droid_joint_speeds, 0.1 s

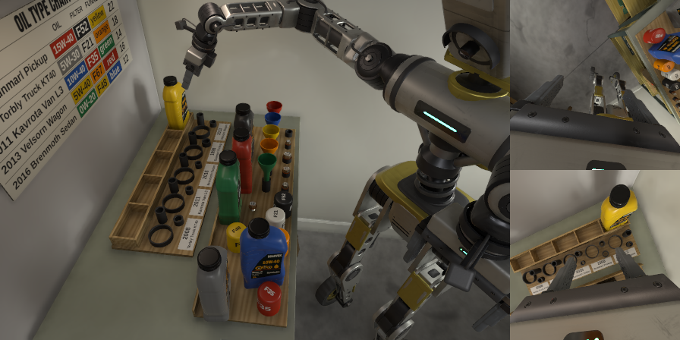R joints 37 98 -33 88 -101 76 42, 386 -636 301, 27 -32 -91, -74 -68 2, 73. L joints 108 59 -83 124 -69 103 -112, 333 216 354, 0 0 -100, 0 -100 0, 110. Torso joints 481. Base. Camera 690 278 812, -36 -62 -69, -86 50 0

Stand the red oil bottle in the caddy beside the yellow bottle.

[0.20, 0.62, -0.50, 1.04, 0.45, -0.62, -0.14, 0.34, 0.00, 0.00, 0.00, 0.00, 0.00, 0.00, 0.00, 0.00, 0.000, 0.000, 0.000, 0.00]
